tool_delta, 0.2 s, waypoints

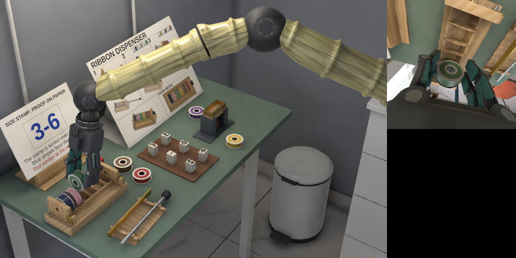R -300 1048 1248, -15 96 -22, 82 0 -58, 55. Camera 1153, 0 58 81, 100 0 0

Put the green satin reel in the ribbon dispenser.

R508500531500501499490
